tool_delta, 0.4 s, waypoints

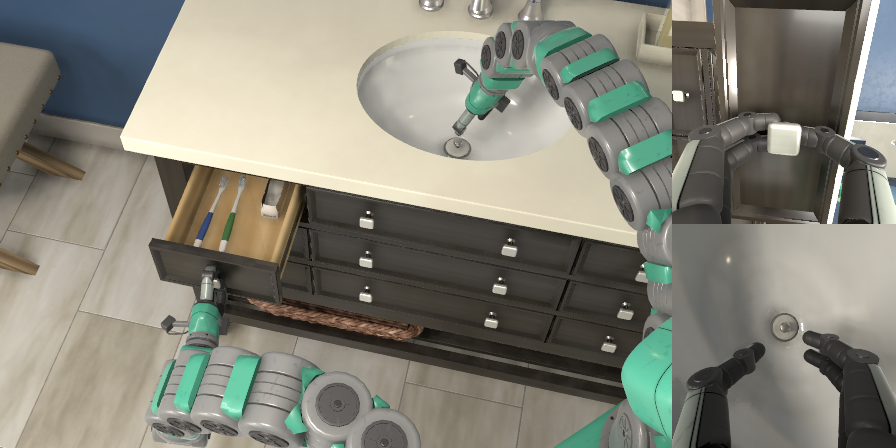R 237 1443 1208, -18 96 21, 65 -4 76, 42, tips 0 -30 146, 12 28 147, -12 30 147. L -264 1545 919, 8 7 99, 0 -100 7, 9, tips 0 16 128, 12 -12 132, -12 -8 129. Camera 1595, -2 83 55, 100 2 0

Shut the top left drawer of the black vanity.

R489499409501499500553t500471500i500529500m500528500 L482506605502501500491t500485492i500514491m500510495
